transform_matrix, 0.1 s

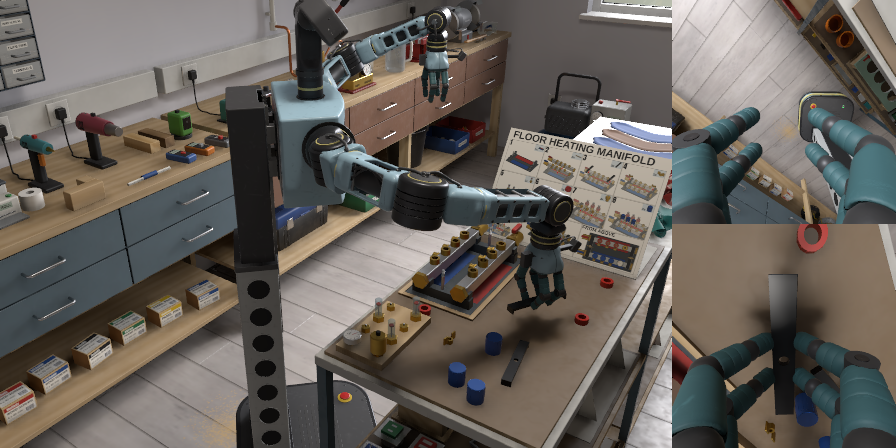R 482 -414 83, 0 -1 -100, 24 -97 1, 13, tips 19 -15 129, 19 15 130, -19 15 130, -19 -15 130. L 463 360 310, 0 0 -100, 0 -100 0, 40, tips 19 28 131, 19 -28 131, -19 -28 131, -19 28 131. Base. Camera -103 -1535 889, 12 88 -46, 99 -15 -2
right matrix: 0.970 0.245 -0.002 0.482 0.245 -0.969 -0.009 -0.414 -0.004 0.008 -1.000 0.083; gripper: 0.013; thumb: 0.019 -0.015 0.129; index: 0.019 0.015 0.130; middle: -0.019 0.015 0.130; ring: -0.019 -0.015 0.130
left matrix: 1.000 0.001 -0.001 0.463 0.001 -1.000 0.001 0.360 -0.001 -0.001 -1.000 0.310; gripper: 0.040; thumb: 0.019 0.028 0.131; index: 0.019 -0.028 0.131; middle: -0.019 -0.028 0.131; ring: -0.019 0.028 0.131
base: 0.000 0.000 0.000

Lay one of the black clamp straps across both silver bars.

right matrix: 0.998 -0.057 -0.014 0.483 -0.057 -0.998 -0.005 -0.321 -0.014 0.006 -1.000 0.102; gripper: 0.000; thumb: 0.019 0.008 0.117; index: 0.019 -0.021 0.105; middle: -0.019 -0.021 0.106; ring: -0.019 0.021 0.106
left thumb: 0.019 0.028 0.132
